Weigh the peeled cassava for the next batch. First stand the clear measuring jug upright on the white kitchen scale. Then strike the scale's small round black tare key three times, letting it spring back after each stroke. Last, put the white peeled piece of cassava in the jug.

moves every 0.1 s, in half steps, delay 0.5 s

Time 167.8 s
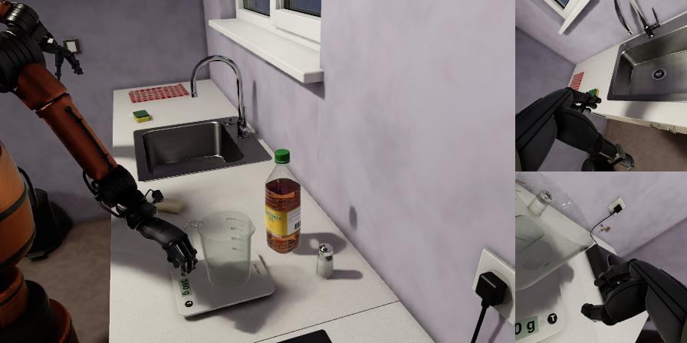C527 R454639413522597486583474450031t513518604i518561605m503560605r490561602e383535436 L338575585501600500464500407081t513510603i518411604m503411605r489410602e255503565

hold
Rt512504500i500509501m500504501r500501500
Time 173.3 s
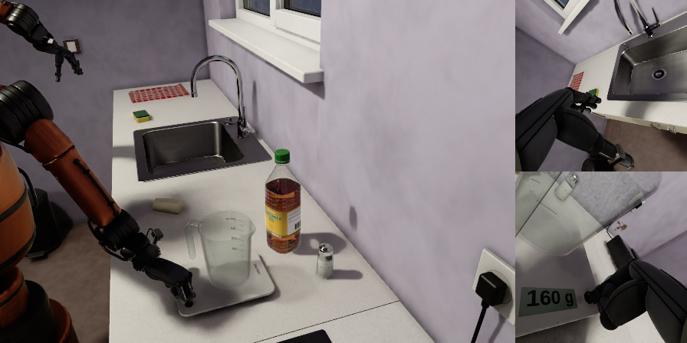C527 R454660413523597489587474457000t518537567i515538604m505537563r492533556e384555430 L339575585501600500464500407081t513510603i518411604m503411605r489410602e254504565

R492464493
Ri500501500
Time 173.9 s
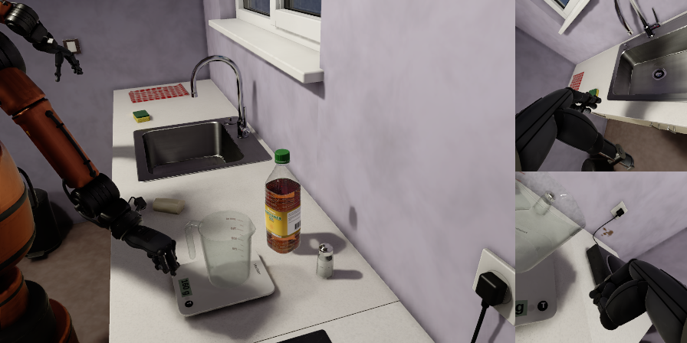C527 R449635408523597488587474457000t518537567i515538604m505537563r492533556e377531430 L338575585501600500464500407081t513510603i518411604m503411605r489410602e255503565

Rt500501506i499508502m500500503
Rt498494523i499521505m499503519
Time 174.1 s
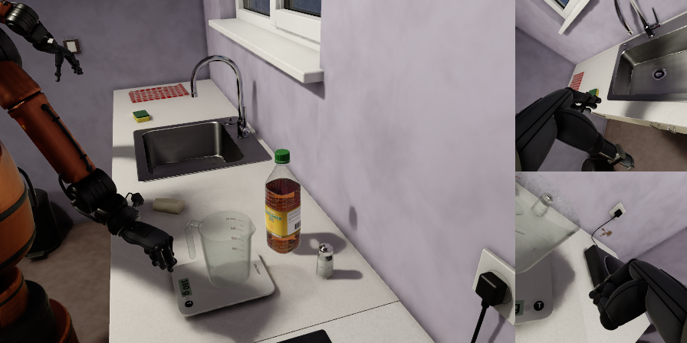C527 R449633407523597489587474457000t518537567i515538604m505537563r492533556e376530430 L338575585501600500464500407081t513510603i518411604m503411605r489410602e255503565

Rt496475536i501540503m499522536
Rt495455530i503543499m500544538
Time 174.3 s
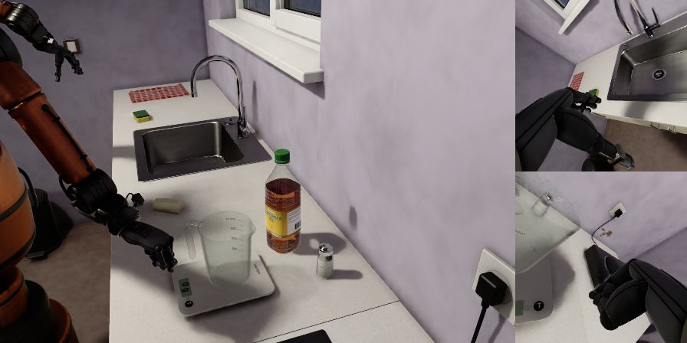C527 R449633407523597489587474457000t518537567i515538604m505537563r492533556e376530430 L339575585501600500464500407081t513510603i518411604m503411605r489410602e255503565

Rt497459515i503530497m502548524
Rt499473502i502519496m501534508
Rt500489498i503511497m501516500
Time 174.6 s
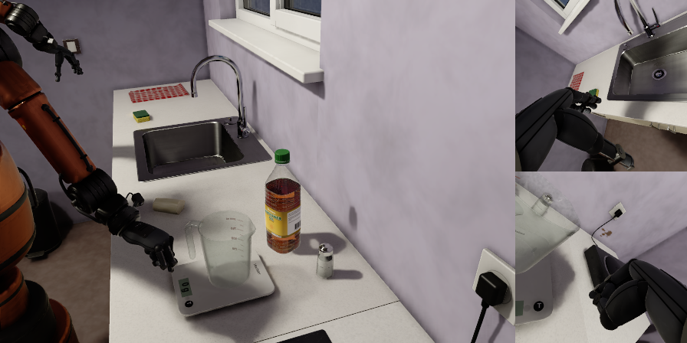C527 R449633407523597489587474457000t518537570i515540605m505537564r492533556e376530430 L338575585501600500464500407081t513510603i518411604m503411605r489410602e255503565

Rm500506499
hold
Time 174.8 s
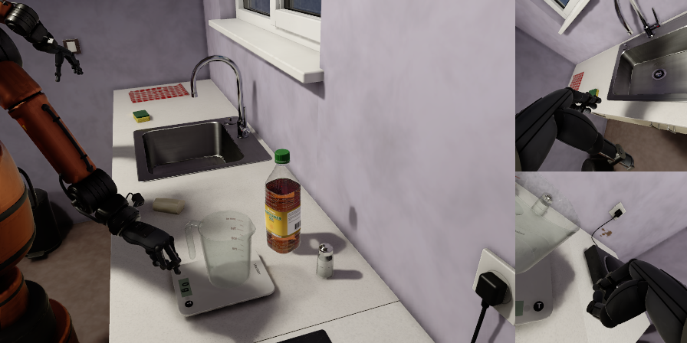C527 R449633407523597489587474457016t515526596i515563609m505546590r492533556e376530430 L339575585501600500464500407081t513510603i518411604m503411605r489410602e255503565

hold
R493500513502506499500t500504501i501495501m500495500
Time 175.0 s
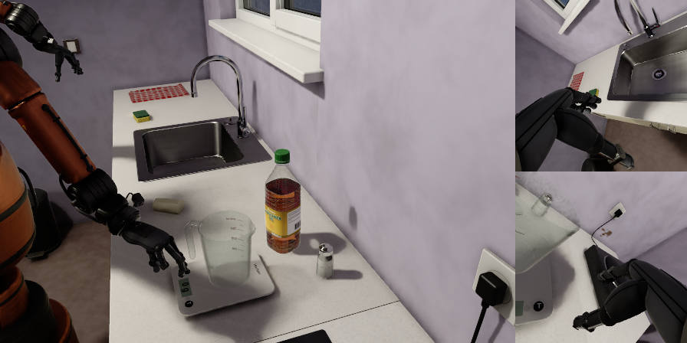C527 R449633407523597489587474457071t513497605i517580607m505580606r492533556e376530430 L338575585501600500464500407081t513510603i518411604m503411605r489410602e255503565

R490500531502514499500i500495501
R485502554503524498500t500506501i500496500m500495500
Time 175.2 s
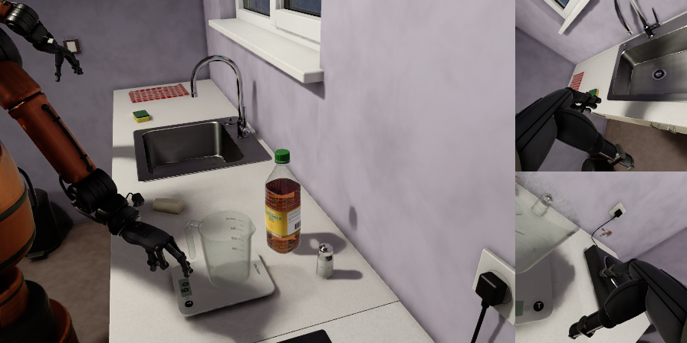C527 R449633407523597489587474457081t513491604i518587605m506588606r492533556e376530430 L338575585501600500464500407081t513510603i518411604m503411605r489410602e255503565

R479504572505530497500t500507501i500502499e525488544
R474504581505536497500t500519502i500497501m500492501r500501498e524490546
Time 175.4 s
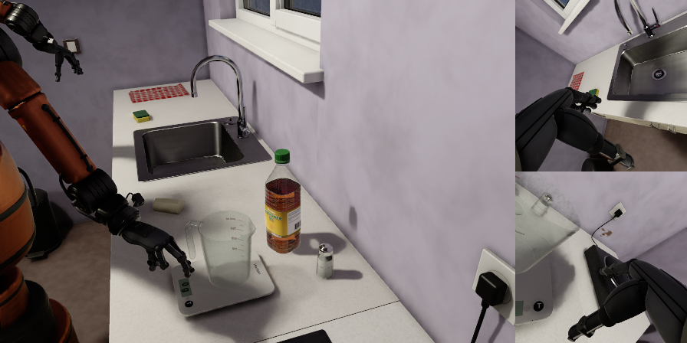C527 R449633407523597489587474457081t513490603i519588605m505589605r492533556e376530430 L338575585501600500464500407081t513510603i518411604m503411605r489410602e255503565

R472506585505538497500t500503501i500503499m500497500r500501500e525494548
R470506586505538497500t500513501i500498500m500492500r500500499e526502545
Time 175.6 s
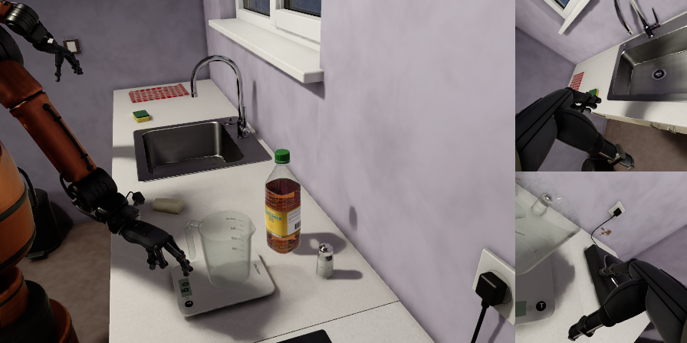C527 R448633409523597489585474454081t513492604i520585606m505587605r492533556e377530431 L338575585501600500464501407081t513510603i518411604m503411605r489410602e255503565

R473504582505538497500t500491498i501503498m500503499r500500501
R474506584506538499500
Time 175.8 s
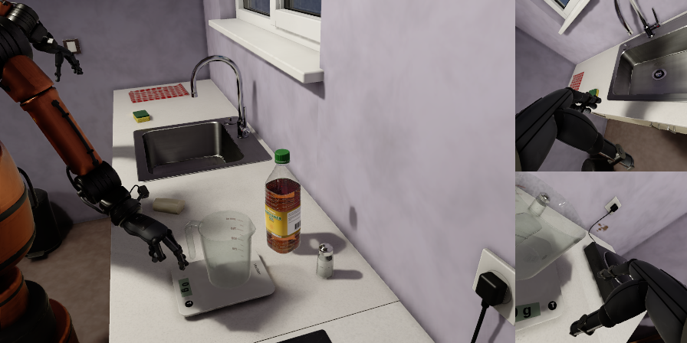C527 R446634416523597488580474445075t513495605i519580607m505584605r492533556e379528435 L338575585501600500464500407081t513510603i518411604m503411605r489410602e255503565

R473506586506536499500m500505500
R472504585505536497500
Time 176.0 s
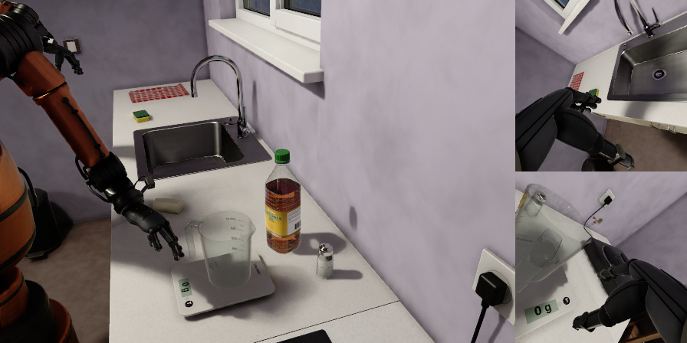C527 R443634425522597487571474434064t513504606i519579607m505581606r492534555e382527440 L338575585501600500464500407081t513510603i518411604m503411605r489410602e255503565

R472504585507538496500i500501500
R473506586506536494500t500499500e521526537
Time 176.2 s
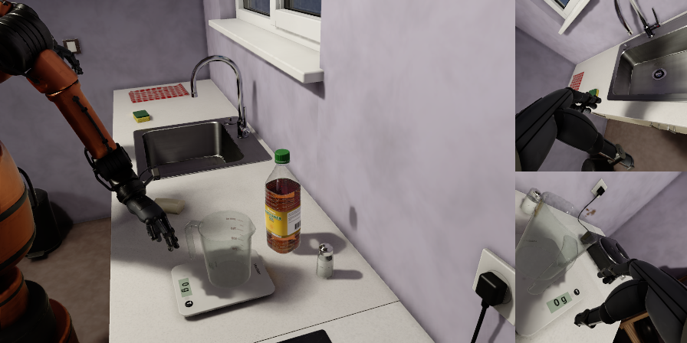C527 R440635435522596485560475424060t513506606i519579607m505578605r492534555e385527445 L338575585501600500464500407081t513510603i518411604m503411605r489410602e255503565

R470506590507532492500
R467506597508526486500
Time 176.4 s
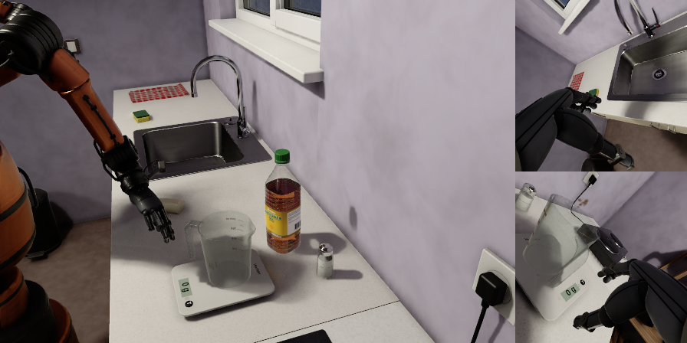C527 R437635444520597485548476416070t513499605i520581606m505582605r492534555e387528451 L338575585501600500464500407081t513510603i518411604m503411605r489410602e255503565

R467506601507522480500
R465506605508520477500
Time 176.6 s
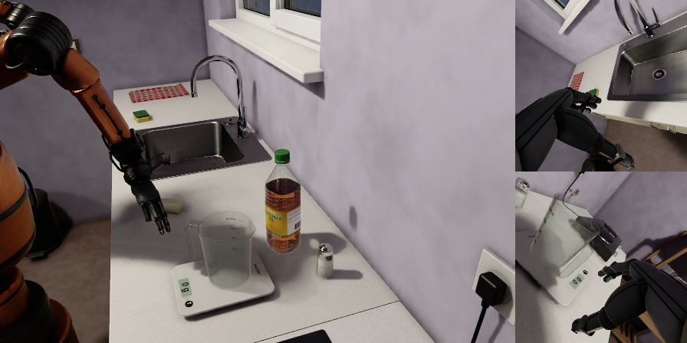C527 R434636454520597484536478409073t513497604i520582605m505583605r492534555e390530456 L338575585501600500464500407081t513510603i518411604m503411605r489410602e255503565

R464508603510520476500e515542556
R465512600509520474500
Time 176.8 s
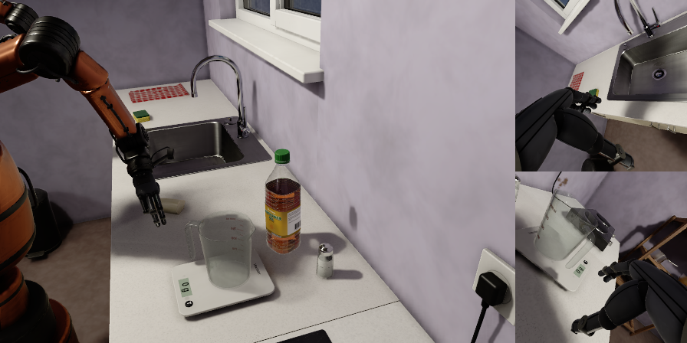C527 R431637463520597484523479405074t513496604i520583605m505583605r492534555e392532460 L338575585501600500464500407081t513510603i518411604m503411605r489410602e255503565

R465514598508520473500
R468518594509522472500
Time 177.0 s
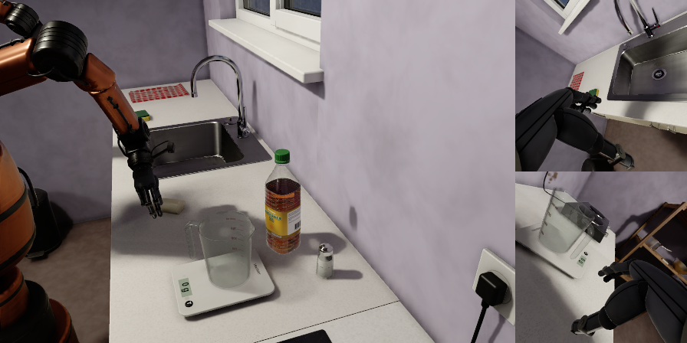C527 R428637474525596484512481403074t513496604i520583605m505583605r492534555e394535465 L339575585501600500464500407081t513510603i518411604m503411605r489410602e255503565

R470526586510522474500
R474538579510520476500
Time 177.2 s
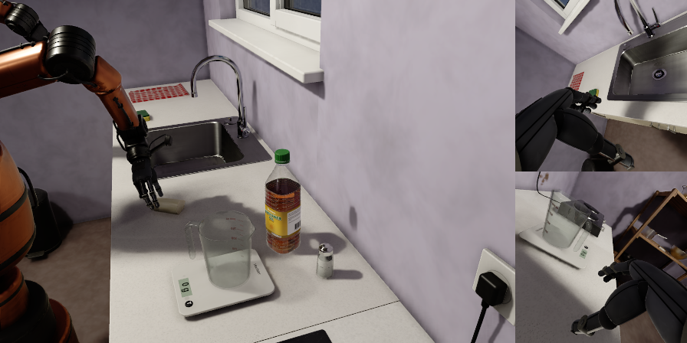C527 R424638486532594485503483401074t513496604i520583605m505583605r492534555e396539472 L338575585501600500464500407081t513510603i518411604m503411605r489410602e255503565

R477548568507516480500e492568559
R484546546505512484500
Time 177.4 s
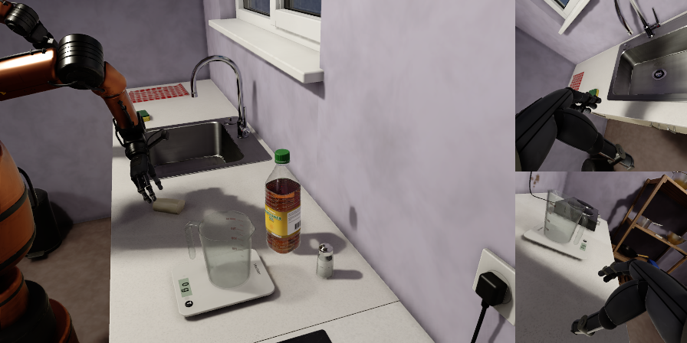C527 R420639497540590485494487401074t513496604i520583605m505583605r492534555e398544478 L338575585501600500464501407081t513510603i518411604m503411605r489410602e255503565

R490536524503508489500
R496518509
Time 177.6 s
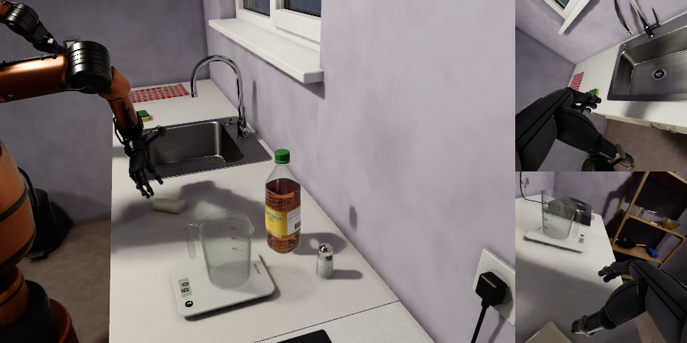C527 R417641507548586485484491402074t513496604i520583605m505583605r492534555e398549487 L338575585501600500464500407081t513510603i518411604m503411605r489410602e255503565

R498504501502500499500
hold
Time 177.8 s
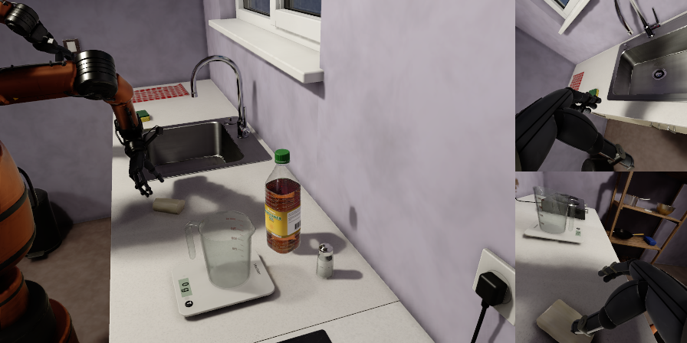C527 R414646516554582483476496403074t513496604i520583605m505583605r492534555e398555495 L338575585501600500464500407081t513510603i518411604m503411605r489410602e255503565

hold
R502506499t500506500i500495500m500495500
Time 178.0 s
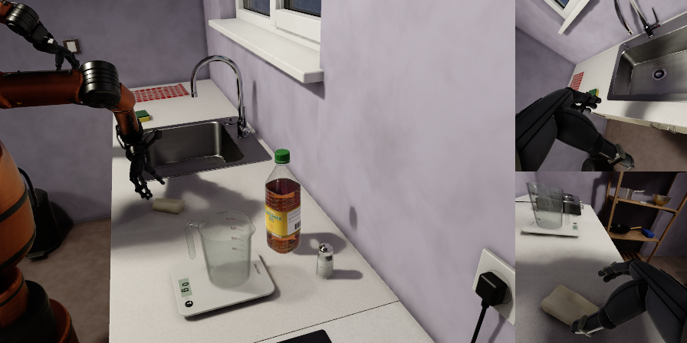C527 R413651520558579482472499404074t513496604i520583605m505583605r492534555e396563500 L339575585501600500464500407081t513510603i518411604m503411605r489410602e254504565

R503514498
R504526495t500506500i500495500m500495500
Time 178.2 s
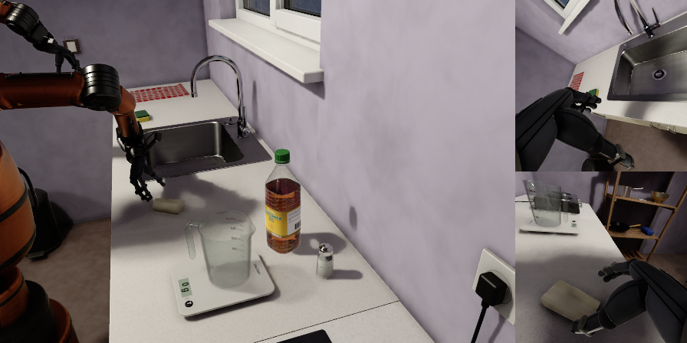C527 R413652521559579482471499404074t513496604i520583605m505583605r492534555e396565502 L339575585501600500464500407081t513510603i518411604m503411605r489410602e254504565

R506534494t500506500i500496500m500495500
R509538495t500506500i500495500m500495500
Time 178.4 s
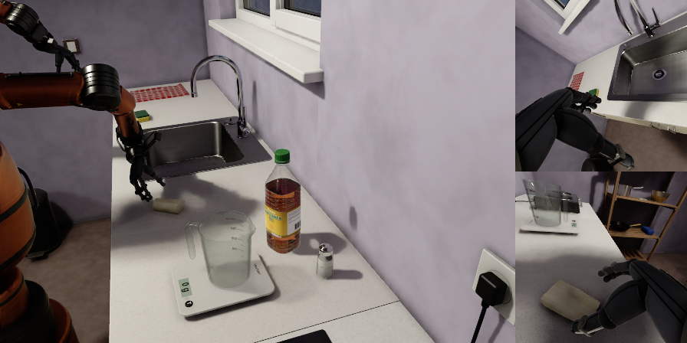C527 R413652521559579482471500404074t513496604i520583605m505583605r492534555e396565502 L338575585501600500464500407081t513510603i518411604m503411605r489410602e254504565

R507536496t500506500i500495500m500495500
R504526495t500505500i500495500m500495500
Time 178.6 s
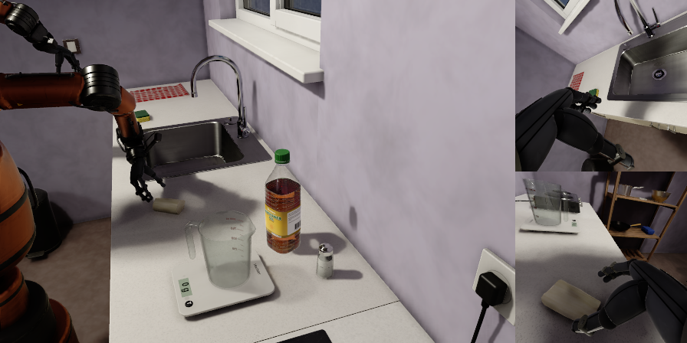C527 R413653521559579482471500404069t513499604i520580605m505581605r492534555e396565502 L338575585501600500464500407081t513510603i518411604m503411605r489410602e254504565

R503516496t500505500i500495500m500495500
R501508497t500505500i500495500m500495500
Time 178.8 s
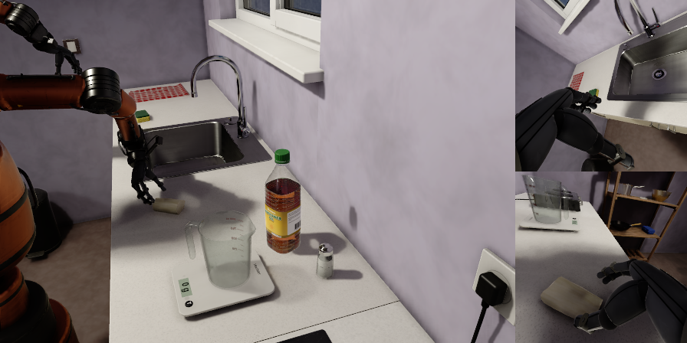C527 R414657520559579482471500404063t513502604i520577605m505578605r492534555e396567502 L338575585501600500464500407081t513510603i518411604m503411605r489410602e254504565

Rt499499500i500495500m500495500
R500500500i500495500m500495500
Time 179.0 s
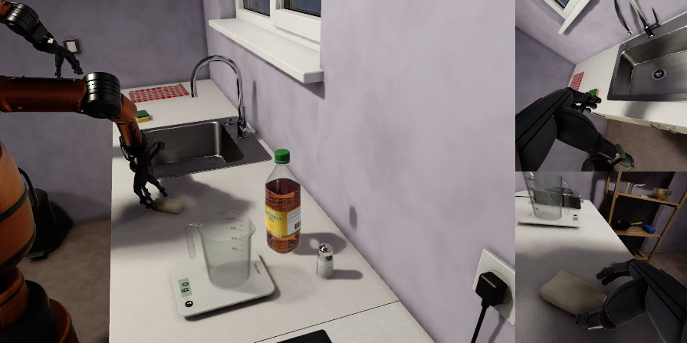C527 R415661520559579482471500404056t513506604i520574605m505574605r492534555e395570503 L339575585501600500464500407081t513510603i518411604m503411605r489410602e254504565

Ri499500500m500495500
Rt500499500i500501500m500495500
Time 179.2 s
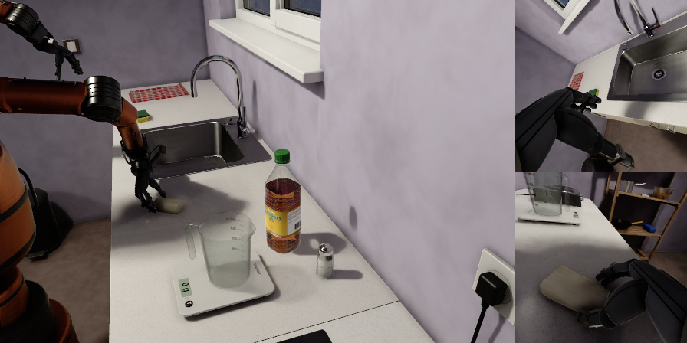C527 R415663519559579482471500404051t513508604i520571605m505572605r492534555e395573503 L339575585501600500464500407081t513510603i518411604m503411605r489410602e254504565

Rt500502500i500499500m500499500
Rt501519498i499490499m500494498r500500499
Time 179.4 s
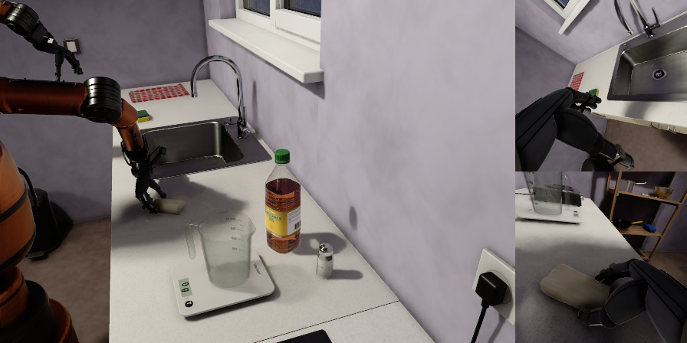C527 R415664519559579482471500404045t513511604i520568605m505569605r492534555e394573503 L338575585501600500464500407081t513510603i518411604m503411605r489410602e254504565

Rt502534492i499482496m499487495r500500497
Rt504543485i498479494m499480492
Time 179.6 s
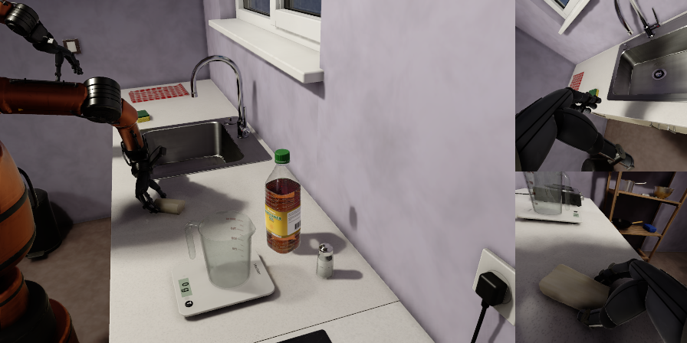C527 R415664519559579482471500404045t513508604i520566605m505566605r492534555e394573503 L338575585501600500464500407081t513510603i518411604m503411605r489410602e254504565

Rt504541486
Rt504542484i498478494m500479492r500500498
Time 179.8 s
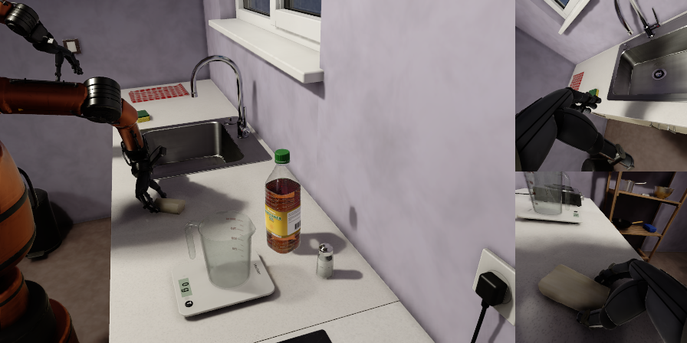C527 R415664519559579482471500404046t513507604i520567605m505564605r492534555e394574503 L338575585501600500464500407081t513510603i518411604m503411605r489410602e254504565

Rr500500498
Rr500500498
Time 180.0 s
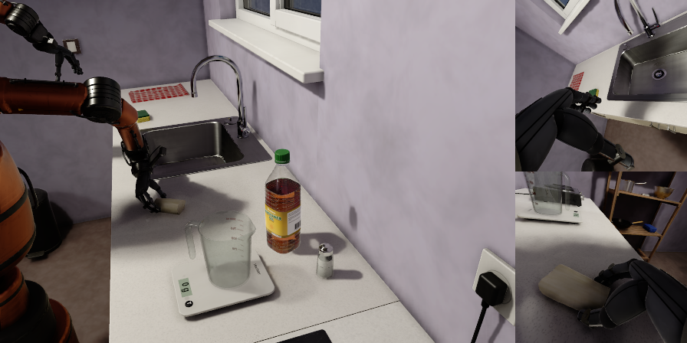C527 R415664519559579482471500404042t513510604i520564605m505564605r492534555e394573503 L338575585501600500464500407081t513510603i518411604m503411605r489410602e254504565

hold
R500494500r500500498
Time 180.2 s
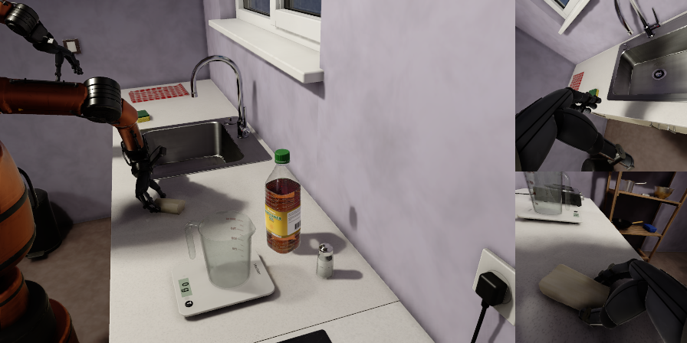C527 R415664519559579482471500404040t512512604i520564605m505564605r492534553e394574503 L338575585501600500464500407081t513510603i518411604m503411605r489410602e254504565

R500484500499498503500
R503460496498494508500
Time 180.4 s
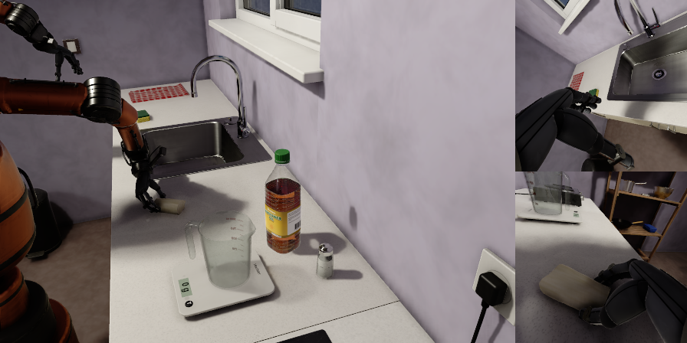C527 R415664519559579482471500404040t513512604i520564605m505564605r492534552e394573503 L338575585501600500464500407081t513510603i518411604m503411605r489410602e254504565

R505432493496486514500t505541484m498478492r500501498e515442469
R508414486495480519500
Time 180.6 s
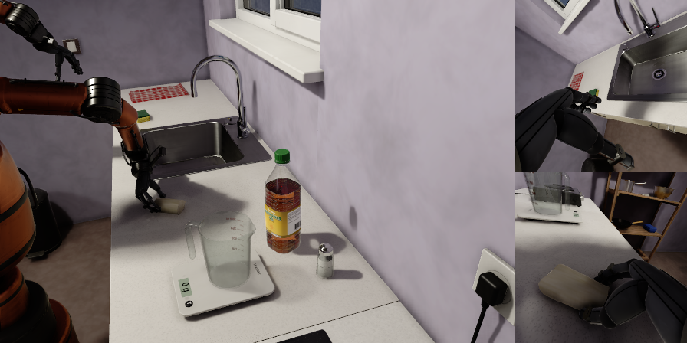C527 R415664519559579482471500404039t513512604i521564605m506564605r492534551e394574503 L338575585501600500464500407081t513510603i518411604m503411605r489410602e254504565

R515406478494476522500
R522410469493474525500
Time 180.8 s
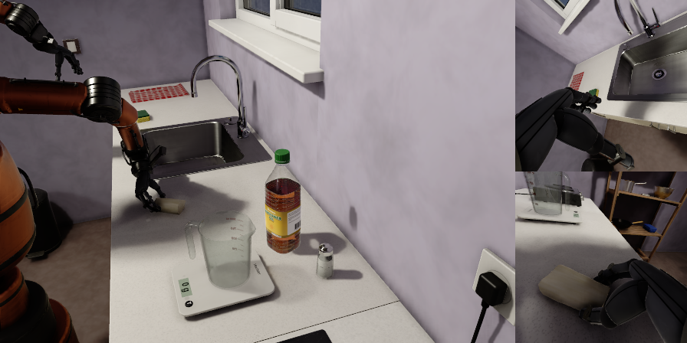C527 R415663519559579483472500404039t512512604i521564605m506564605r492534550e395573503 L339575585501600500464500407081t513510603i518411604m503411605r489410602e254504565

R527416462491474526500r500501499
R532426455491472526500
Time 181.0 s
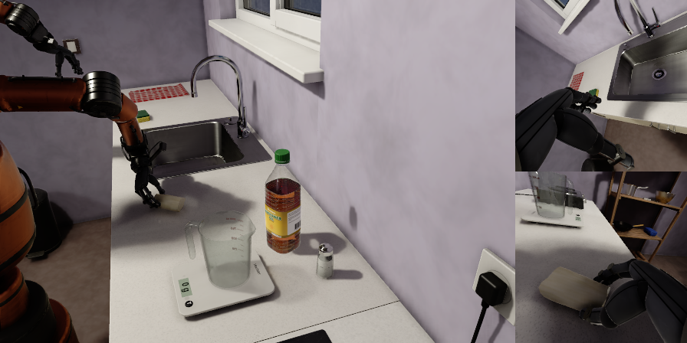C527 R416658519556581484475498403039t512512604i521563605m506564605r492534549e395570502 L339575585501600500464500407081t513510603i518411604m503411605r489410602e254504565

R535434448493472525500e489430440
R538442442493474525500
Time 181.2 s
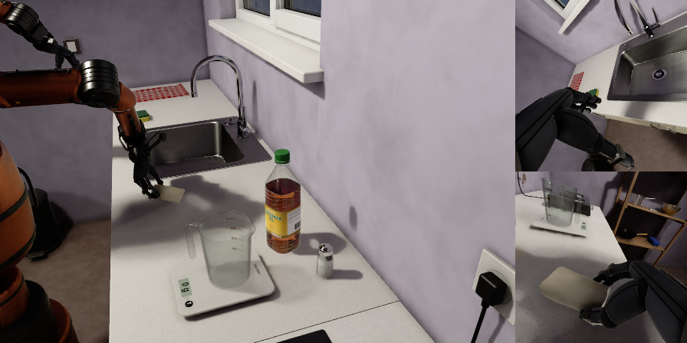C527 R417648517551585487484494401039t512512604i521563605m504564605r492535548e397561498 L339575585501600500464500407081t513510603i518411604m503411605r489410602e255503565

R544448436491474526500
R549454431491472526500
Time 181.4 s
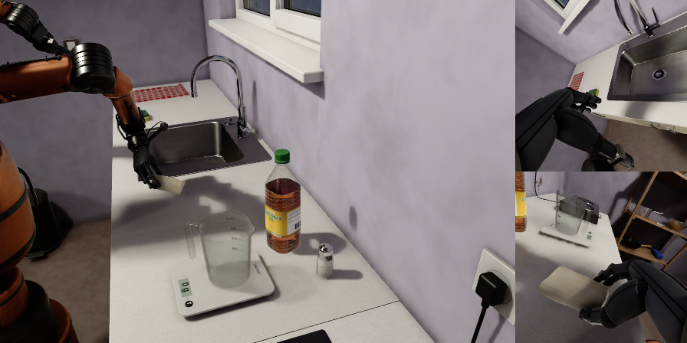C527 R419639513543589489495490401039t512512604i521563605m504564605r492535547e398551492 L338575585501600500464500407081t513510603i518411604m503411605r489410602e255503565

R553458422493472525500
R557462417493474525500
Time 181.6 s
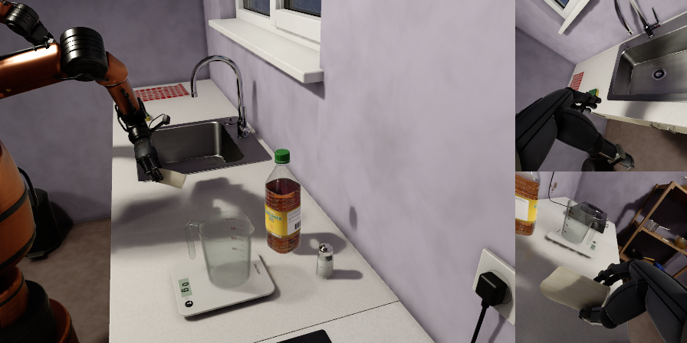C527 R423631508536593491507487401039t512512604i521563605m504564605r492536547e397541487 L338575585501600500464500407081t513510603i518411604m503411605r489410602e255503565

R559466414491472526500e479472450
R561466413491472526500
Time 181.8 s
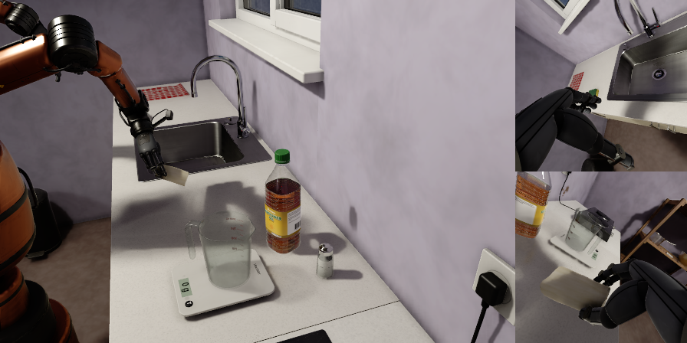C527 R427625502527596491518486403039t513512604i521563605m504564605r492536547e395534479 L339575585501600500464500407081t513510603i518411604m503411605r489410602e255503565

R561466413493472525500
R559466414493472525500
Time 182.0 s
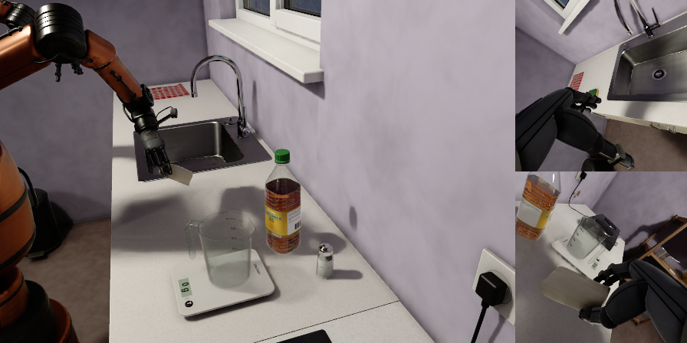C527 R432620494519598491530485406039t513512604i521564605m504564605r492536547e392528474 L339575585501600500464500407081t513510603i518411604m503411605r489410602e255503565

R558468415493472525500
R555470418491472526500
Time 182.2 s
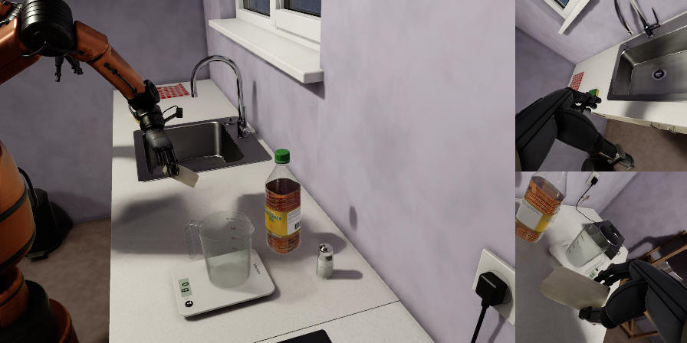C527 R439617484510599490540486410039t513512605i521564605m504564605r492536547e390523468 L338575585501600500464500407081t513510603i518411604m503411605r489410602e255503565

R552474425491472526500e503520473
R549478431493472525500e506528474
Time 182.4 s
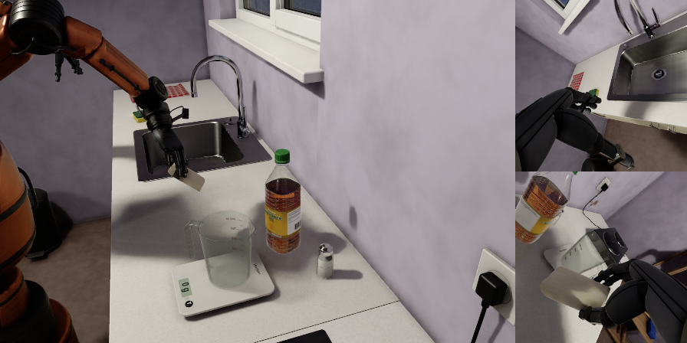C527 R445613474502599487551488415039t513512605i521564605m504564605r492536547e388521463 L339575585501600500464500407081t513510603i518411604m503411605r489410602e254503565

R544482436493472525500
R540488441492474523500
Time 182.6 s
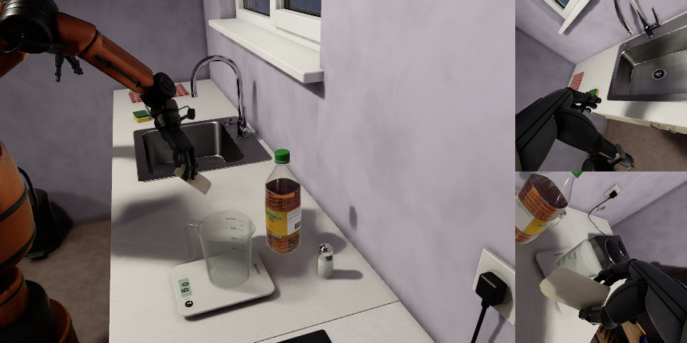C527 R452609465494599484561491421039t513512605i521564605m504564605r492536547e386519460 L338575585501600500464500407081t513510603i518411604m503411605r489410602e255503565

R541494442493476520500
R537502447494480517500
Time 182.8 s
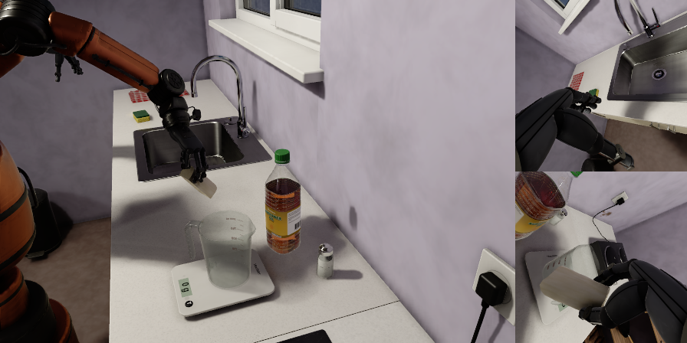C527 R457606456486597480569495428039t513512605i521564605m504564605r492536547e386520457 L338575585501600500464500407081t513510603i518411604m503411605r489410602e255503565

R528508459495486512500
R516508475498492505500
